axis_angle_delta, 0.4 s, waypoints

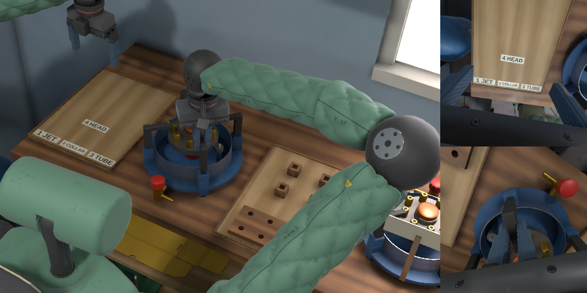R 525 -21 149, 1 0 -100, -67 74 -1, 11. L 606 329 222, 0 0 -100, -5 -100 0, 110. Camera -453 -546 1188, 65 32 -69, 47 -88 4

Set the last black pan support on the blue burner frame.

right position: 0.0 0.0 -0.8; rotation: -0.53 0.67 0.52 0.6; gripper: 0.0
left position: 0.0 0.0 0.0
